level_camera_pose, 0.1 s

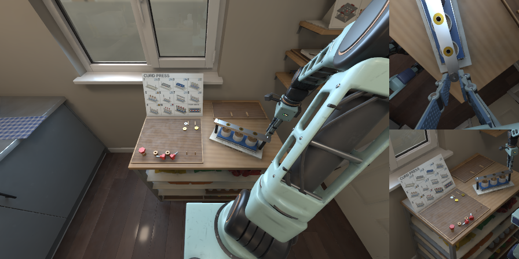R 381 501 422, 0 100 1, 46 -1 89, 21. Base. Camera 1561, 0 76 65, 100 0 0
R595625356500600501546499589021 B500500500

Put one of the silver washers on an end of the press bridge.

R595626356500600501546499589018
